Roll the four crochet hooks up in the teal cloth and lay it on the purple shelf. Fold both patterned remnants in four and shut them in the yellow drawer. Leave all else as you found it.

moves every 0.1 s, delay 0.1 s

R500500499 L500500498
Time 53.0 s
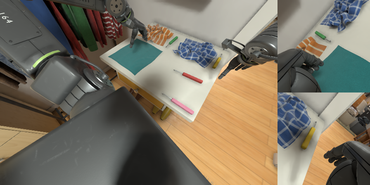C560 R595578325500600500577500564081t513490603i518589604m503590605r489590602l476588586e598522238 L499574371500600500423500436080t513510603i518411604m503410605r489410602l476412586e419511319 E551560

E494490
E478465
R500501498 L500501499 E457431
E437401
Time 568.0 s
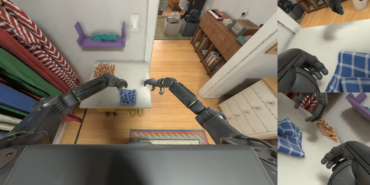C558 R520658366478597514418474551057t513505604i517574605m504574605r490574602l477576592e582609285 L469657361494600492443490418037t512485605i518436605m503435605r489435602l477434592e408595291 E500557

L510533505492500506500t500496499m500501500
L509532504493500505500t501491498i500504499m500501499
L506527502495500504500t500501500i499500500m500501500
L503520500t500502500i500499500
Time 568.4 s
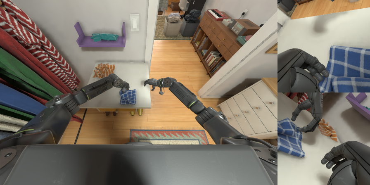C558 R520658366478597514418474551057t513505604i517574605m504574605r490574602l477576592e582609285 L471667362489598483444479420025t513478604i518441605m503438605r489439602l476437592e417598295 E500557

L501515499t500504501
L500512499
L500509500
hold
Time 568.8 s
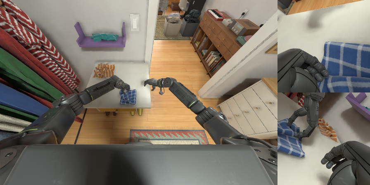C558 R520658366478597514418474551057t513505604i517574605m504574605r490574602l477575592e582609285 L471672362487597481444477420030t513482604i518439605m503439605r489439602l476437592e422600296 E500557

hold
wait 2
Lt500495500i500505500m500504500r500505500l500506500
hold
L500501499t500495500i500505500m500505500r500506500l500505500
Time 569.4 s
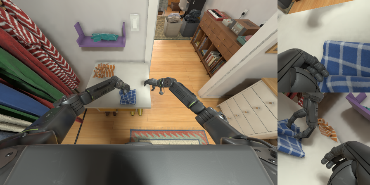C558 R520658366478597514418474551057t513505604i517574605m504574605r490574602l477576592e582609285 L471673363487597481444477420028t513481605i518440605m503440605r489440602l476438592e423600296 E500557

Lt500496500i500505500m500505500r500506500l501505500
Lt500496500i500505500m500505500r500506500l501505500
Lt500496500i500505500m500505500r500506500l500505500
Lt500496500i500505500m500505500r500506500l500505500
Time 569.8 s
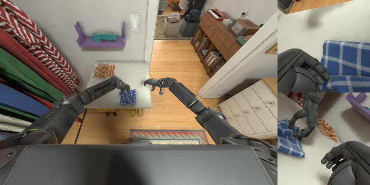C558 R520658366478597514418474551057t513505604i517574605m504574605r490574602l477576592e582609285 L471673362487597481444477420016t513475605i518447605m503447605r489447602l477446592e423600295 E500557

Lt499496500i500505500m500505500r500506500l500505500
Lt499495500i500505500m500505500r500506500l500505500
Lt500495500i500506500m500505500r500506500l500505500
Lt500495500i500506500m500505500r500506500l500505500
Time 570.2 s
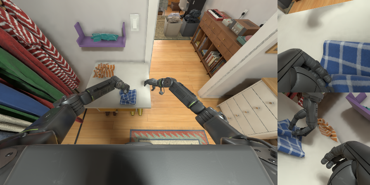C558 R520658366478597514418474551057t513505604i517574605m504574605r490574602l477576592e582609285 L471673362487597481444477420005t512470605i518453606m503453605r489455603l477452592e423600295 E500557

Lt500495500i500506499m500505500r500505499l500505500
Lt500495500i500506498m500505500l500505500
Lt500494500m500505500
Lt500493499i499502499m500501499r500501500
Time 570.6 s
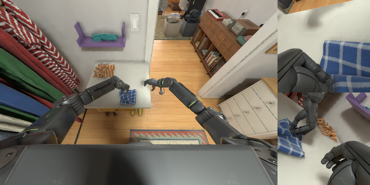C558 R520658366478597514418474551057t513505604i517574605m504574605r490574602l477576592e582609285 L471673362487597481444477420000t512466605i518458605m503458606r489461602l476458592e423600295 E500557

Lt501491497i499504499m500502499
Lt502486495i498508497m501504498
Lt502484494i499511496m501506498
hold
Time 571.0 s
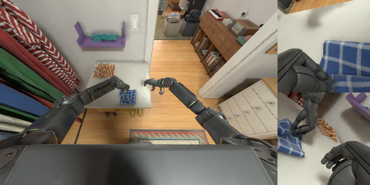C558 R520658366478597514418474551057t513505604i517574605m504574605r490574602l477576592e582609285 L471673362487597481444477420000t512463605i518457606m503460606r489462602l476460592e423600295 E500557

hold
hold
L500501498
hold
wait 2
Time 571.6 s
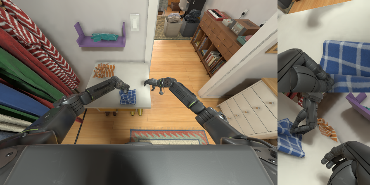C558 R520658366478597514418474551057t513505604i517574605m504574605r490574602l477576592e582609285 L471673362487597481444477420000t512462605i520459605m503460606r489462602l476460592e423600295 E500557

L500501499
hold
hold
L500501498
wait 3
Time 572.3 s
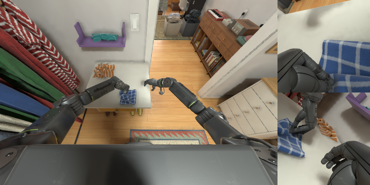C558 R520658366478597514418474551057t513505604i517574605m504574605r490574602l477576592e582609285 L471674362487597481444477420000t512462605i520459605m503460606r489462602l476460592e422600295 E500557

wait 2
L499497498
L498494496
L497489494
L496486492
L496486492
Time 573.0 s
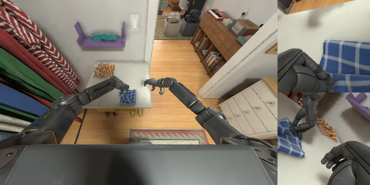C558 R520658366478597514418474551057t513505604i517574605m504574605r490574602l477575592e582609285 L470672361487597481444477420000t512462605i520459605m503460606r489462602l476460592e420600295 E500557

L497489494
L498494496
hold
Lt501501499i498499500m500498499r500496500l500496500
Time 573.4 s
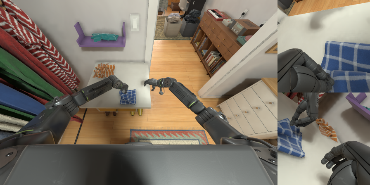C558 R520658366478597514418474551057t513505604i517574605m504574605r490574602l477576592e582609285 L469667359487597481445477420000t512462605i520459605m503460606r489462602l476460592e416598294 E500557

hold
hold
Lt501497499i499500500
Lt501494499i499501500m500501500
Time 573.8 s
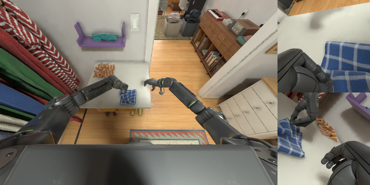C558 R520658366478597514418474551057t513505604i517574605m504574605r490574602l477576592e582609285 L469667359487597481444477420000t512466605i518459605m503458605r489458602l476456592e416598293 E500557

Lt501493499
Lt501494499
Lt501497499i500502500
Lm500500499
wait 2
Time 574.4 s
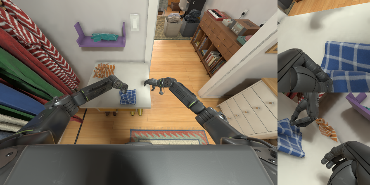C558 R520658366478597514418474551057t513505604i517574605m504574605r490574602l477576592e582609285 L469667359487597481444477420000t511465605i518458605m503458605r489458602l476456592e416598293 E500557

Lt501496499m500501500
Lt501495499
hold
Lt501497499
Li501500500
Li501500500
Li500501500
Li499500500
hold
Lt501496499i500502500
Li500503499
Li500502499
hold
hold
Lt501497499i500499500
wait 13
L499500499500498500500t501499499i500497501m500498500r500498501l500498501
L498500499500495500500t500511501i502483503m500487502r500490502l498489502
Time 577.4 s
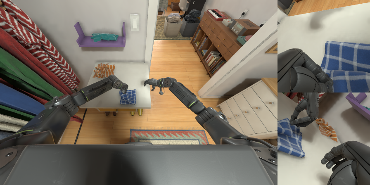C558 R520658366478597514418474551057t513505604i517574605m504574605r490574602l477575592e582609285 L469667359487597481445477420000t511466605i518459605m503458605r489458602l476456592e416598293 E500557

L496499499499492500500t500526500i502470502m499472501r499475501l499476501
L494499499499490501500t501531500i500470500m500471500r500473500l499473499
L493499498499488501500i499478498r501480499l501481498
L492499498499488501500t501511499i499489497m501490499r501489499l503491498
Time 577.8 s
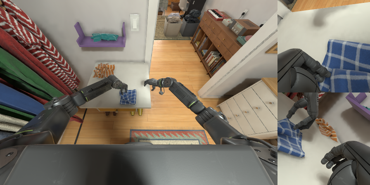C558 R520658366478597514418474551057t513505604i517574605m504574605r490574602l477576592e582609285 L468667359489597480451477416039t512487606i519435609m502434607r489437604l475434594e416599293 E500557

L493499499499487500500i499496498r500494499l502495498
L493499499499488501500r500496499
L493499499499488501500
L493499499499488501500l501500500
